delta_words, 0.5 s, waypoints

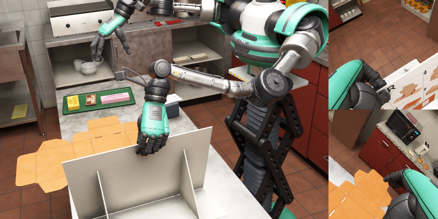R -206 404 1196, 0 100 0, -90 0 -44, 96, tips 15 -12 123, 21 106 124, 4 106 125, -13 107 122, -28 104 102. L -100 543 805, -36 92 14, -16 -21 96, 0, tips 15 -40 124, 19 -52 125, 5 -51 125, -12 -49 121, -27 -50 109. Base. Camera 842, -3 47 88, 100 6 0

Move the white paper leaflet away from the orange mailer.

R right 1 L right 5 down 29 near 18 tipaway 0t501471485i501518492m499507496r501503498l500500500
